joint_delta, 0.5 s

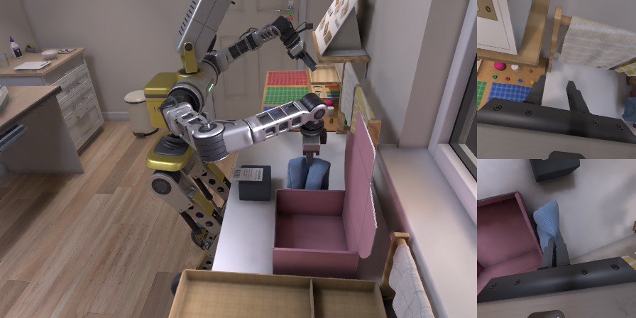R joints 102 57 -93 89 -70 88 -149, 480 -266 202, 1 28 -96, -4 96 28, 4. L joints 104 58 -74 115 75 -90 55, 492 238 326, 64 0 -77, -1 -100 0, 42. Torso joints 335. Base. Camera 442 -1194 810, -17 82 -55, 99 16 -6

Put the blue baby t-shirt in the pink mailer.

R481547504478486497437496 L500500500500500499500500 B500500500
